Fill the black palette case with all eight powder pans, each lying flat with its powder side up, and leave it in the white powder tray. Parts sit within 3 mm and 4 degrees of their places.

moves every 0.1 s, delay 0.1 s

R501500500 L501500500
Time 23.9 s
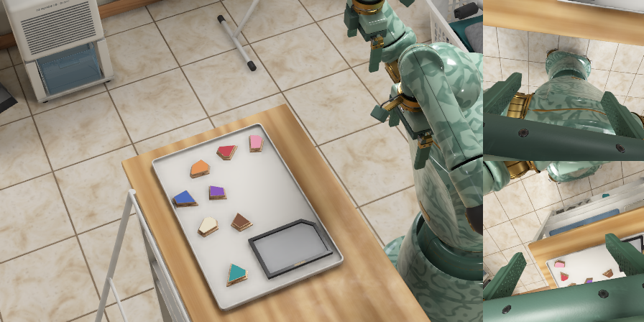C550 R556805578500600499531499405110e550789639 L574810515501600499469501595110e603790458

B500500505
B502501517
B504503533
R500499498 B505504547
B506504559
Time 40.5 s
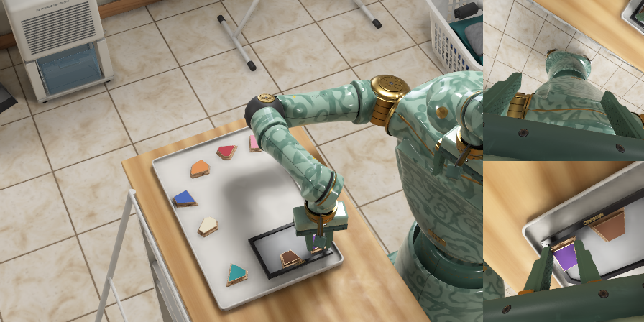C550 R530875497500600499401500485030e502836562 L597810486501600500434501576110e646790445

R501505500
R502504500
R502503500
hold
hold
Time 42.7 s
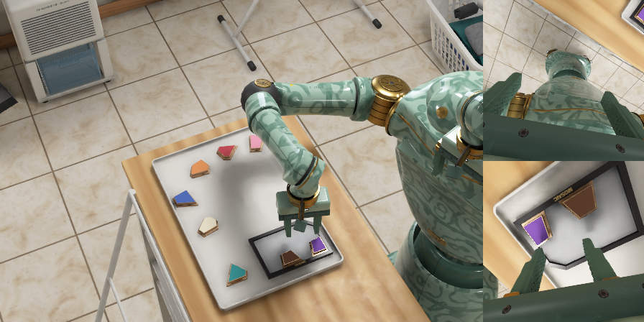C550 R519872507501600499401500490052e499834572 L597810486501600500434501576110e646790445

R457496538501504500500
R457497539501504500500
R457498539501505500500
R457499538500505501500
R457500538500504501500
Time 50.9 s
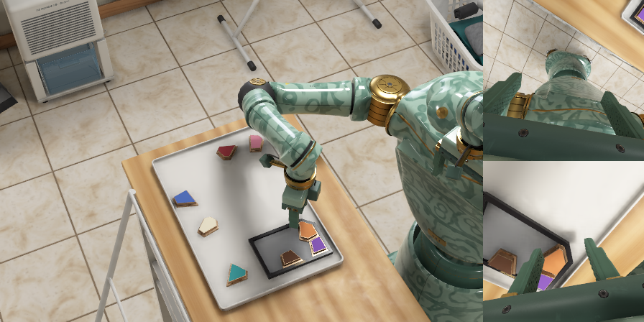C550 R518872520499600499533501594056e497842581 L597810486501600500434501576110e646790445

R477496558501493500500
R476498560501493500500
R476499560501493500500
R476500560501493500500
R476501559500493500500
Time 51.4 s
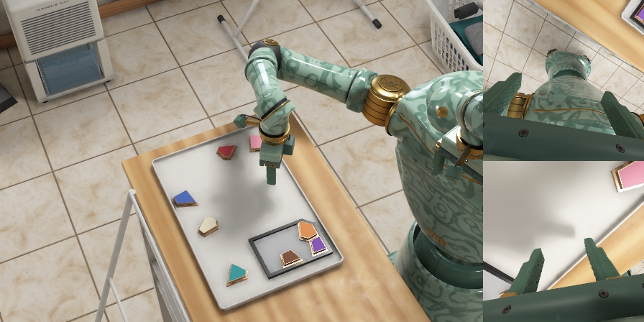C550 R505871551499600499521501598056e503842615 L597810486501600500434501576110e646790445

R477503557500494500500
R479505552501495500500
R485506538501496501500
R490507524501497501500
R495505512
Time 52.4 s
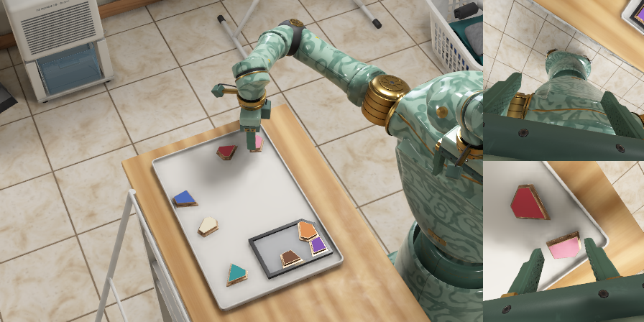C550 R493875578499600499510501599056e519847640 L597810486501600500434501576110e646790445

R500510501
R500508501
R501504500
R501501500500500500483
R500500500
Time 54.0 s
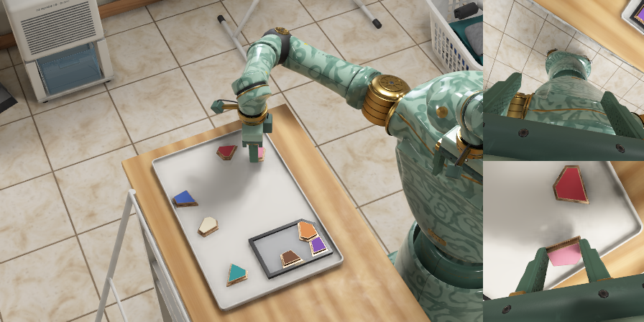C550 R495872561500600501503499600043e510844628 L597810486501600499434501576110e646790445

R506497436499492501500
R506499436499492501500
R506499436499493500500
R506500435499493500500
R506501434499492501500
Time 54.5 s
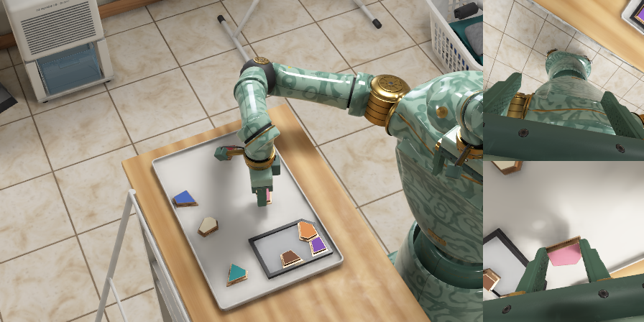C550 R498870526500600501489499599043e498840597 L597810486501600499434501576110e646790445

R506502436499492501500
R505503440499493500500
R505505446499494500500
R503506458499495501500
R502506474499497501500
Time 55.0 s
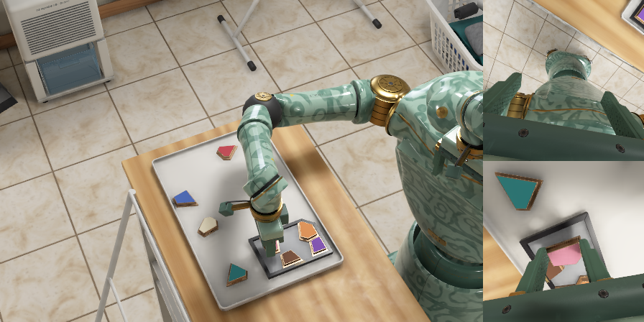C550 R502873494501600501476499597043e500838565 L597810486501600499434501576110e646790445

R501504488
R500501497
hold
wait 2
R500501501499499500500
R501503501
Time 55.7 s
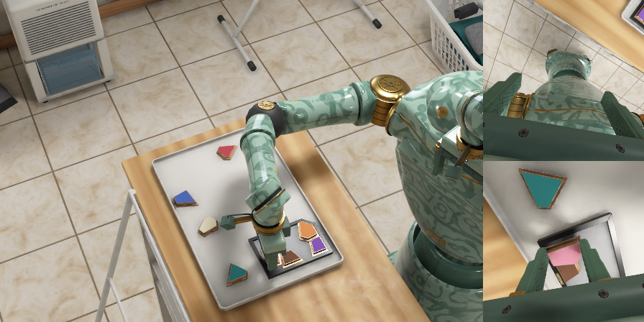C550 R502874489500600500475500597043e502838558 L597810486501600500434501576110e646790445

R501504500
R501505500
R501505500
R500505500
R500504499
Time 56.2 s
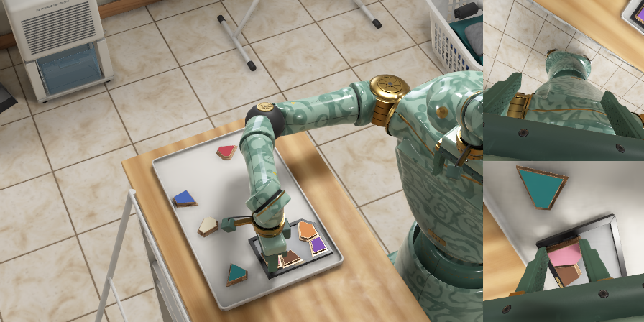C550 R502877489500600500474500596043e502840559 L597810486501600500434501576110e646790445

R500503498
hold
hold
R500500500500500501510
R500500500500500501506
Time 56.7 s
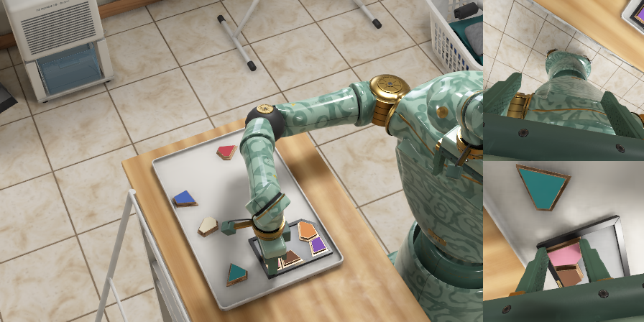C550 R502878489500600500474500596043e502841559 L597810486501600500434501576110e646790445

R500499500
R500495501
R501491501
R500489500500497500500
R499491499500492500500
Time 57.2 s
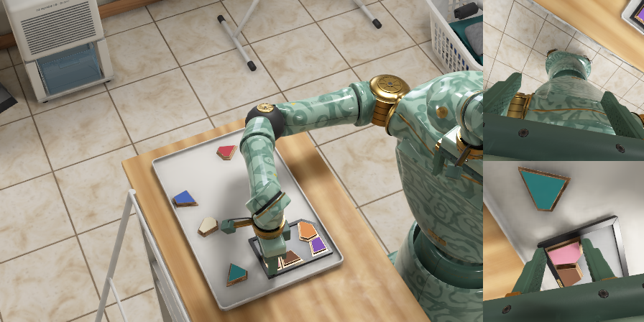C550 R502876489499600500474500596049e502840558 L597810486501600500434501576110e646790445

R494492498500485500500
R488491496500477500497
R484492494500471500500
R482494493500467501500
R480497493499465501500
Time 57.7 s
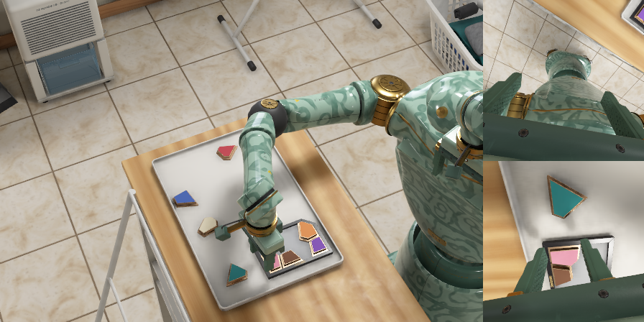C550 R497872487500600500443500582046e504834556 L597810486501600500434501576110e646790445

R480499493499465500500
R481502493500466501500
R482504493500469501500
R487505495500475501500
R493506497499483501500
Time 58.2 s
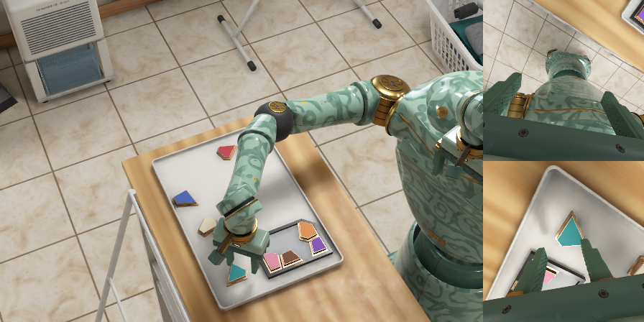C550 R486873483500600500405500532046e507831551 L597810486501600500434501576110e646790445

R497505499499490500500
R499502500500496500500
hold
hold
R501500501
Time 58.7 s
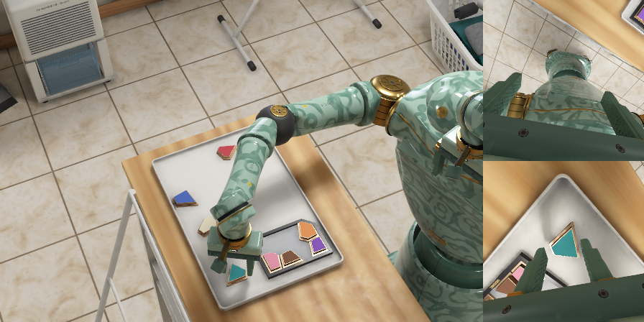C550 R484875482499600499401500515046e508832550 L597810486501600500434501576110e646790445

R501504502
R501509501
R500510501
R500508501
R501504500
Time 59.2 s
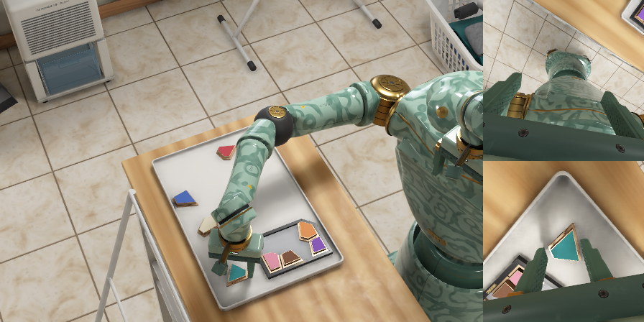C550 R484878482499600499401499515046e507833550 L597810486501600500434501576110e646790445

R501501500500500500484
hold
hold
hold
R500499500500500500494
R500493500
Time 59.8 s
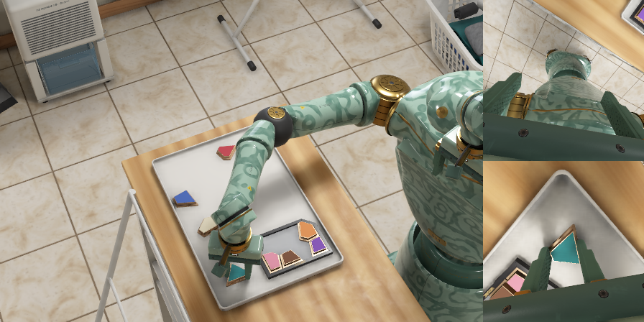C550 R484879482499600499401499515035e506834551 L597810486501600500434501576110e646790445

R502486501500501500500
R505484504500506500500
R510485509500512500500
R521488518500521499500
R532490527500529499500
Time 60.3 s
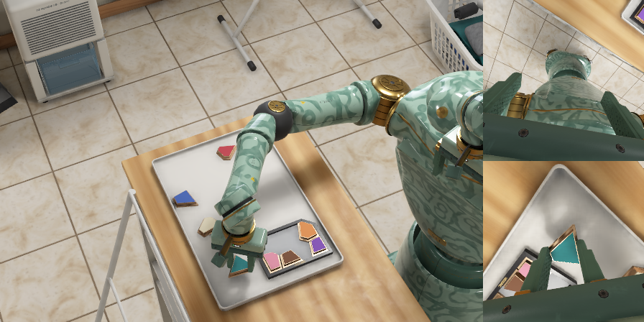C550 R487873484499600499404499528035e506831552 L597810486501600500434501576110e646790445

R539494533500536499500e486509535
R541498535501539499500e488514532
R540502535501538499500
R537504531501533499500
R528507524501525498500
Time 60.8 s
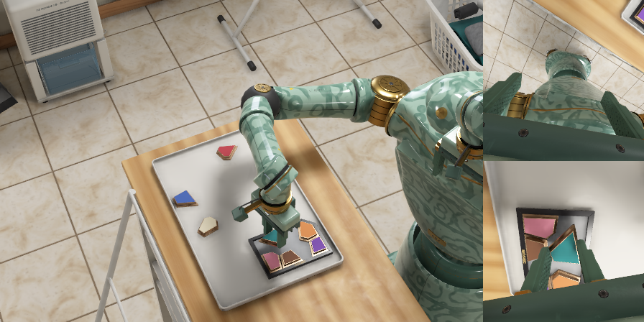C550 R507871502498600499442500581035e500835570 L597810486501600500434501576110e646790445

R517508515501517498500
R508505507501509499500
R503502502
hold
hold
hold
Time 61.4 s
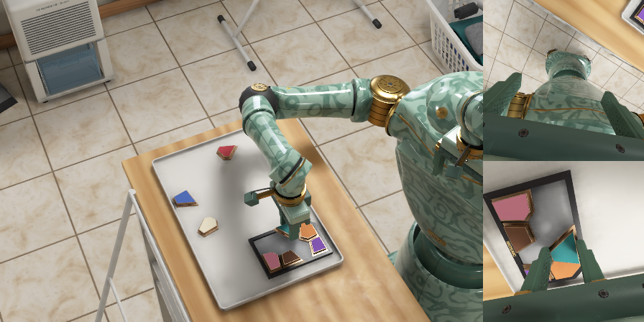C550 R514874507500600500461500592035e498840574 L597810486501600500434501576110e646790445

R501501500499500500500
R502503499
R501504499
R500505500
R500506501
R501505501
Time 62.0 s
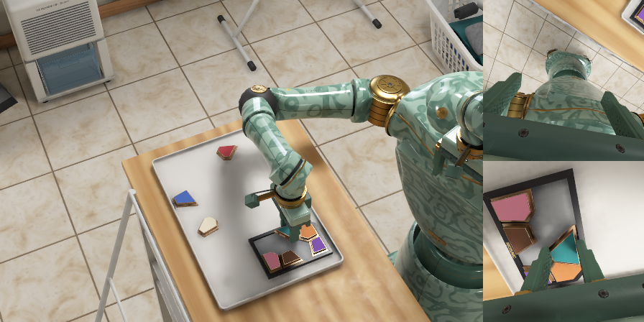C550 R514876507500600499460501592035e498841574 L597810486501600500434501576110e646790445

R502503502
R502502502
R501501502
hold
hold
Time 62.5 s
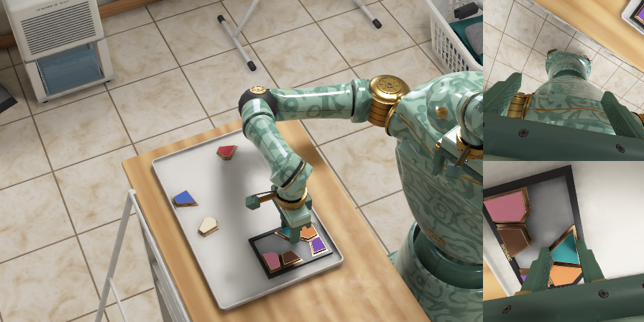C550 R514878507500600499461501592035e498843575 L597810486501600500434501576110e646790445

R501500500500500500510
R501500500500500500506
hold
hold
R500499501
R500494501
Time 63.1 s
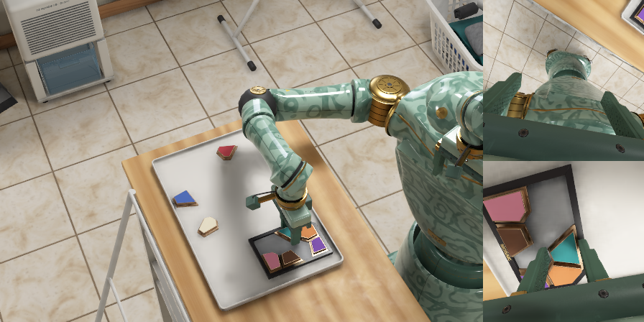C550 R514878507500600499460501592041e498843575 L597810486501600500434501576110e646790445

R500489501500500500509
R495488503500501500500
R487490507500502500500
R474491513500504500500
R461492519500506500500
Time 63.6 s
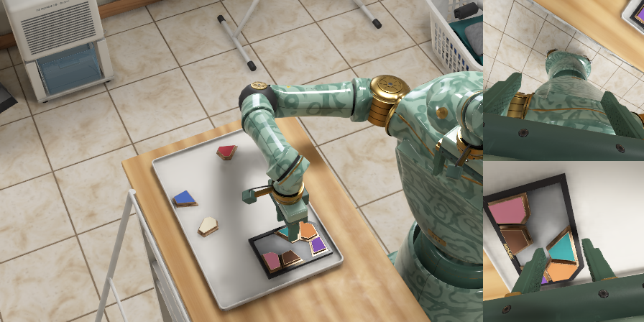C550 R512874509500600499462501592050e498840577 L597810486501600500434501576110e646790445

R453494523500507500500
R450495524500508501500
R448497525500509501500
R448498525500508501500
R448500526500508501500
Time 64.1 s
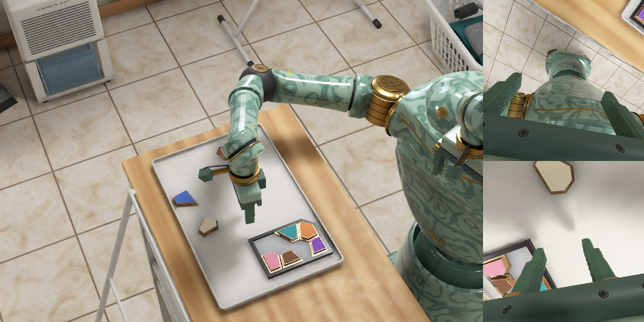C550 R487871520500600499475501597050e498837589 L597810486501600500434501576110e646790445

R448501525500508501500
R450502524500508501500
R454504522500507501500
R466506517500505501500
R479507510500504501500
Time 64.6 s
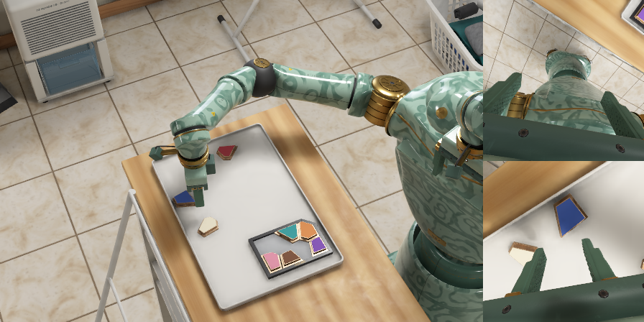C550 R459872533500600499489501599050e498836592 L597810486501600500434501576110e646790445

R489504505
hold
hold
hold
hold
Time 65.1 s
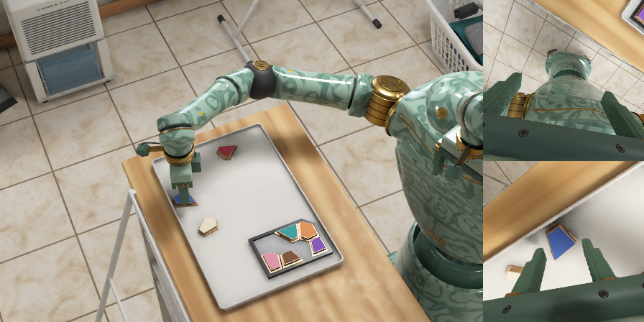C550 R453874536499600499492501600050e498837591 L597810486501600500434501576110e646790445

hold
R501505500501500500500
R501510500
R501511500
R500509501
R500505501
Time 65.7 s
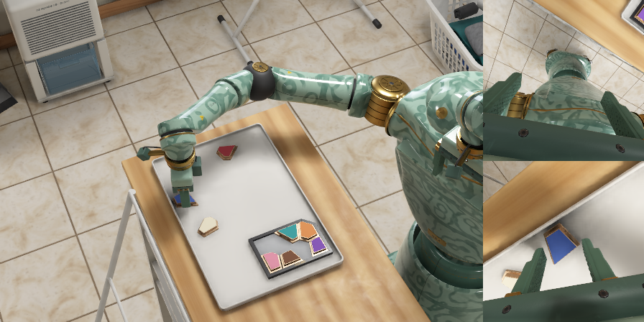C550 R453878536499600500492500600050e498838591 L597810486501600500434501576110e646790445

R501501500500500500483
hold
hold
hold
hold
R500493500500500500494
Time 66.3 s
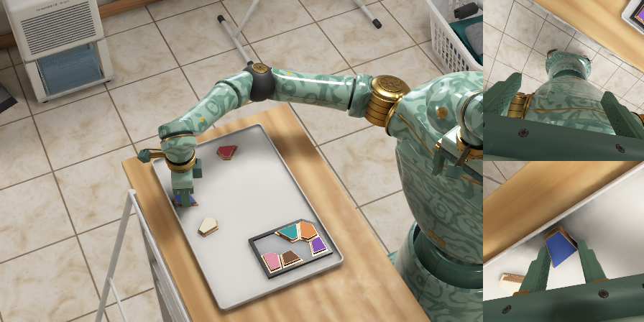C550 R453879536499600500492500600037e498839591 L597810486501600500434501576110e646790445

R501486500
R506484497500494500500
R513486491500487500500
R526489482500478500500
R537490473500469500500
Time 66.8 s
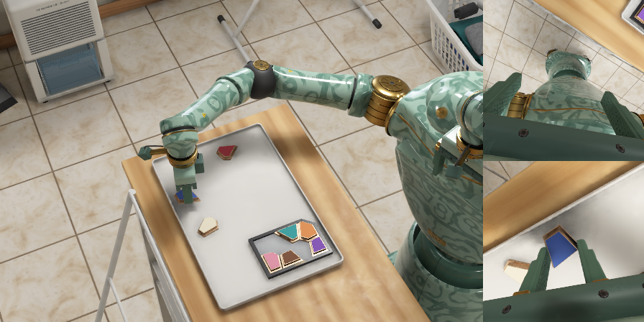C550 R456874534499600500483500599037e498836590 L597810486501600500434501576110e646790445

R545493467501463500500
R548496465501459500500
R550499464500457499500
R550501464500458499500e500501479
R547503466500461499500
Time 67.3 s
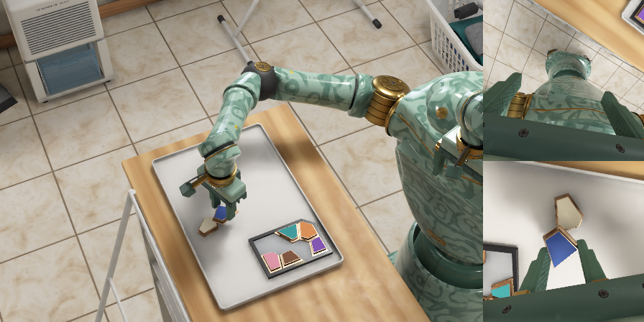C550 R479871517499600500424499565037e499832584 L597810486501600500434501576110e646790445

R543505469500465499500
R532507477500474499500
R520507486499483499500
R510504493499491499500
hold
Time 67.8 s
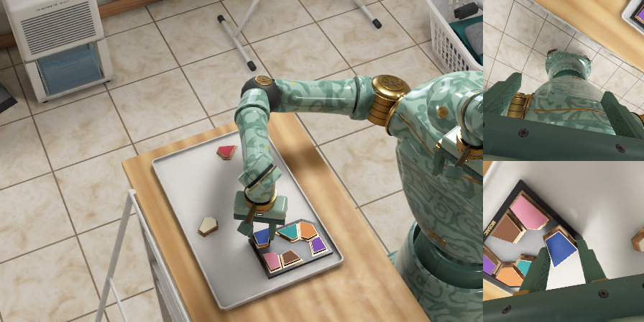C550 R498874503499600500401499514037e499833574 L597810486501600500434501576110e646790445

hold
hold
hold
R499501500
R499503500499500500500
R500505500
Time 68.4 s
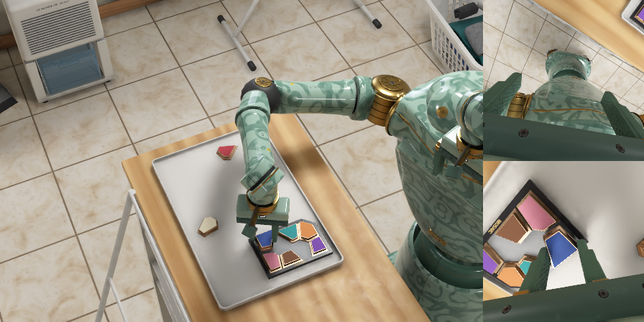C550 R499875502500600500401500512037e499834573 L597810486501600500434501576110e646790445

R500505501
R500505500
R500504500
R500504501
R499503501
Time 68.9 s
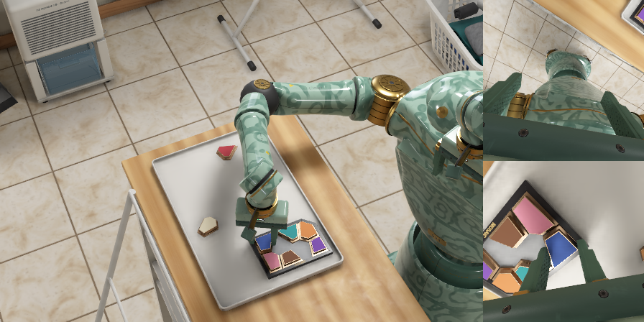C550 R499877502500600499401500512037e499836574 L597810486501600500434501576110e646790445

hold
hold
R499499500500500501510
R499499500500500501506
hold
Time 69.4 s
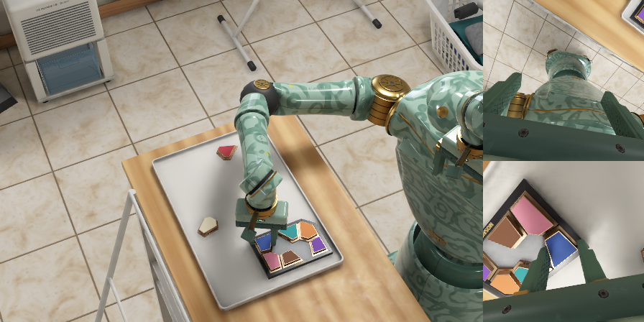C550 R499878503500600499401500511041e499836574 L597810486501600500434501576110e646790445

hold
hold
R501494500
R500489501500501500504
R496487503500505500500
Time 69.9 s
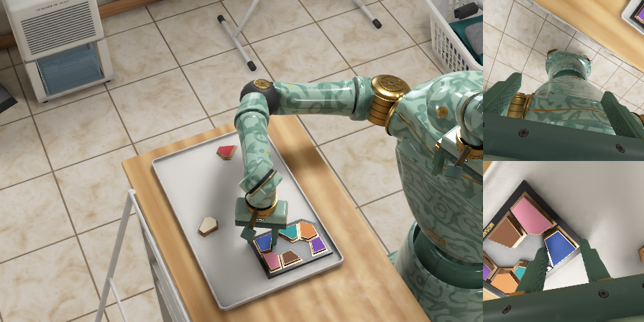C550 R498877502499600499401500512043e499835574 L597810486501600500434501576110e646790445

R490488505500510500500
R478490510500518499500
R467492515500525499500
R459494518500530500500
R457497519500533501500
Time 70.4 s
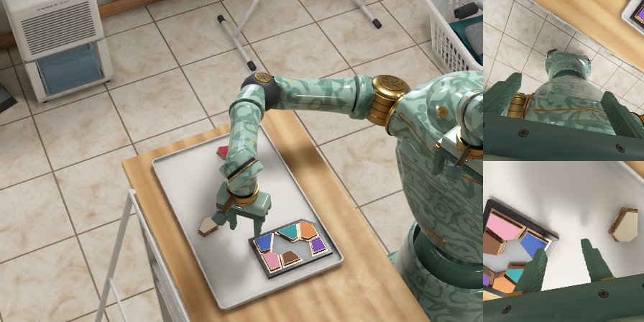C550 R487872507501600499409501542047e499833576 L597810486501600500434501576110e646790445

R458501519500532500500
R462505517500528500500
R473508512501521501500
R484508507501514501500
R493505503500507501500
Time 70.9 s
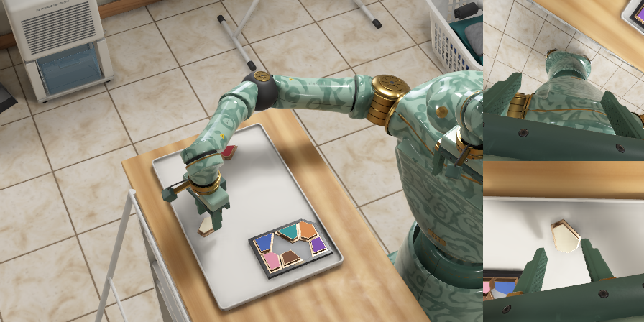C550 R468874516500600500441500580047e499834579 L597810486501600500434501576110e646790445

hold
R501500501
hold
hold
R501504501
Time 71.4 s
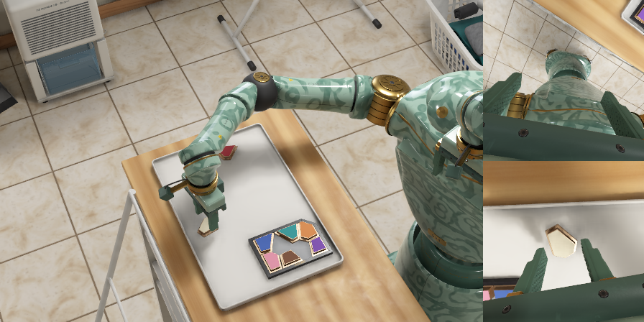C550 R467875516500600499444500583047e498835579 L597810486501600500434501576110e646790445

R502508501
R501509501
R501507500
R501504500
R500501500500500500483
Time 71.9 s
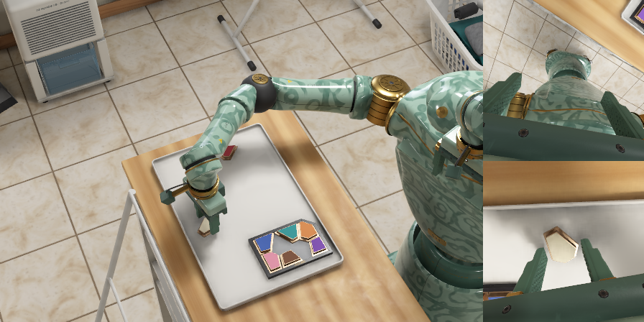C550 R467879516500600500444500583047e498837580 L597810486501600500434501576110e646790445

hold
hold
R501499501
R501498501
R501492500500500500495
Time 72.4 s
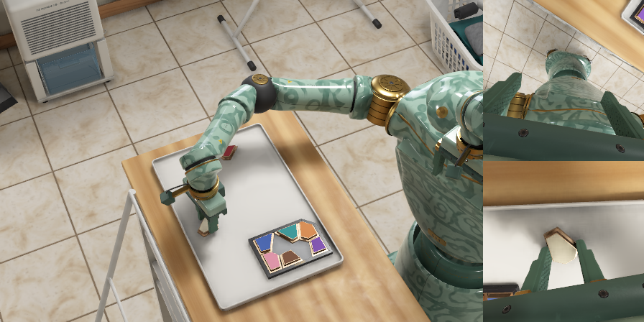C550 R467879516500600500444500583035e498838580 L597810486501600500434501576110e646790445

R502486500500499500500
R507485498500495500500
R514486496500490500500
R529488490500482500500
R543490485500475500500
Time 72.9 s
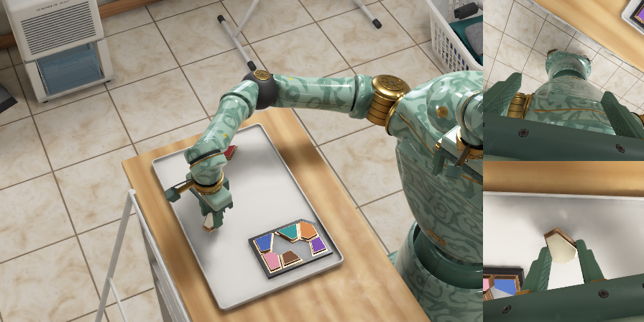C550 R471873515500600499435500576035e499834580 L597810486501600500434501576110e646790445

R552493483501470500500
R557497481501467500500e501499490
R557499480500466499500
R557501480500465499500
R554503482500467499500
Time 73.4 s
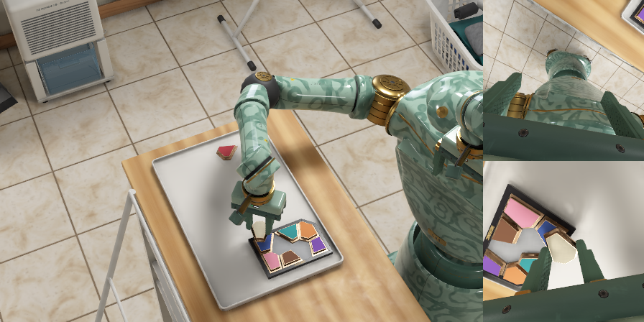C550 R500870505499600500404499527035e499832576 L597810486501600500434501576110e646790445

R550505483500471499500
R537507487500479499500
R524507492500486499500
R511504497
R504501499499498500500
